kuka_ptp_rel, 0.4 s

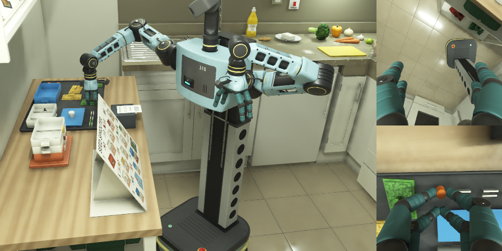R joints 58 108 -79 107 -86 68 126, 307 -537 45, 0 0 -100, 60 80 0, 9, tips 19 -10 130, 19 16 130, -19 6 130, -19 -4 130. L joints 33 110 8 132 -47 107 -51, 260 309 325, 0 0 -100, -8 -100 0, 112, tips 19 66 131, 19 -66 131, -19 -66 131, -19 66 131. Torso joints 702. Base. Camera 1228 1042 927, -62 -61 -49, -71 70 4

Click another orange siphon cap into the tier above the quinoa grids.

R: PTP_REL {A1 4.77, A2 -2.98, A3 3.00, A4 2.21, A5 -0.52, A6 7.82, A7 -31.32}
R: GRIP(0.0)
L: PTP_REL {A1 0.17, A2 -0.18, A3 -0.27, A4 0.19, A5 -0.18, A6 -0.05, A7 0.10}
SET_torso({t1 1.2})
